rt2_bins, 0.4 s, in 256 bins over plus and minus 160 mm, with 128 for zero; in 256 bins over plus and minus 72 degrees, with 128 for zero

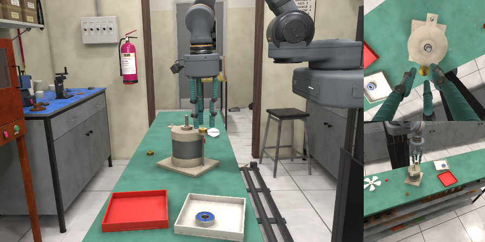R 444 43 1014, -1 0 -100, 23 -97 0, 39. Base. Camera 458 898 1232, 5 -97 -24, -100 -5 -3

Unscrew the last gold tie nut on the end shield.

0 128 128 118 128 128 128 178 128 128 128
